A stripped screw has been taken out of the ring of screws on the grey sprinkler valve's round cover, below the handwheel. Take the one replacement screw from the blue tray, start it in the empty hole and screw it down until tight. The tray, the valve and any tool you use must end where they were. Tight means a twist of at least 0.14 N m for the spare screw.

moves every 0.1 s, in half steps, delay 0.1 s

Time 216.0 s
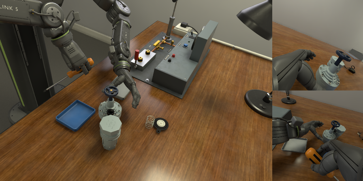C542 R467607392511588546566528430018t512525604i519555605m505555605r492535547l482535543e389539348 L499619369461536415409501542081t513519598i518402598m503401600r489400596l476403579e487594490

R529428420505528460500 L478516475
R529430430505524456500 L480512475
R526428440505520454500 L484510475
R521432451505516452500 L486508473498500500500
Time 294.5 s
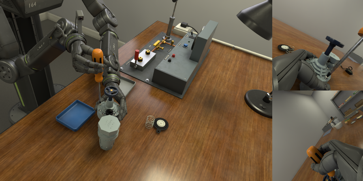C542 R488580361594509466466499406017t513526604i520555605m506556605r491536547l482535543e398625402 L493624357463531413408500539071t514501605i517413605m503422606r489423603l477423590e474601477

R500498502498490498500t500498500m500501500r500499504l500500502
R500500502498468500500t500497500i500501500r500499503l500499503 Lt498480501
R500500502498444500500r500498503l501498504e425488421
R498500502498426502500i500501500r500499504l501498504
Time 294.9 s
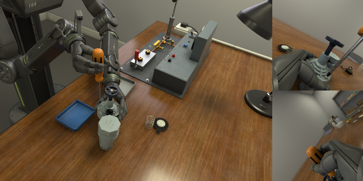C542 R488580361595509471471499404020t513524604i520556605m506556605r492535550l482535545e396625401 L493624357463531413408500539071t514501605i517413605m503422606r489423603l477423590e474601477

R498498502496418500500t500498500r500499504l500500503
R496498504496416500500r500501503l500500502
R496498504496416500500r500500502
R496496504498416502500e402362345
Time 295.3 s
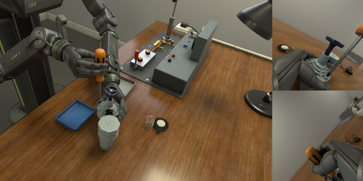C542 R488580363599509512512497401023t513522604i520556605m506557605r492534554l482533549e380620383 L493624357463531413408500539071t513501605i517413605m503422606r489423603l477423590e474601477

R496496502498422502500t500501500m500499500l500500501 Lt498480501m500513499
R494496498500440502500t500506499i500497499m499497499r500500499l501500500
R494496496500458500500t501512498i499495499m499494498r500500497l501500498
R494496496500470500500t501512497i499495499
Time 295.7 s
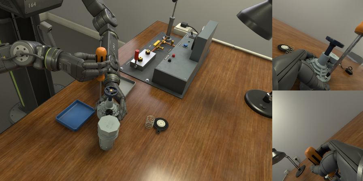C542 R488580365585510552553496415022t513522604i520556605m506556605r492534555l482533550e367598360 L493624357463531413408500539071t513501605i517413605m503422606r489423603l477423590e474601477

R498498500500472500500t501508498
R500498504498474502500t500503500i500498500m500497500r500500498l500500498
R500498502498476502500t499500500i500499500m500498500r500500498
R498498498500476500500t499499500m500499500r500500498l500500498 Lt497480501i499508502
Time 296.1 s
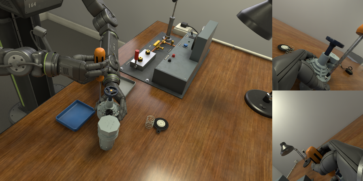C542 R487580365574510566567495426015t513527603i519554605m505554605r492534552l482533547e365582352 L493624357463531413408500539071t513501605i517413605m503422606r489423603l477423590e474601477

R495498492500476500500t500499500i500501500r500501499l500501499
R493498492500476500500i500500501l500501500
R492500495498474502500r500501501l500500501
R496502502498472504500t500499500i500502500m500503500r500500502l500500502
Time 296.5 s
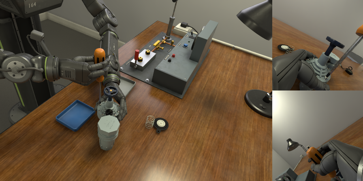C542 R487579365565509575576495435017t512525603i519554605m505554605r492534550l482534545e368564346 L493624357463531413408500539071t512501604i518413605m503422606r489423603l477423590e474601477

R498502504496470504500t500498501l500499502
R500502504496458502500r500500502
R500500502496440502500t500497501i501502501r500499503l501499502e576466497
R500500502496426502500i501501500
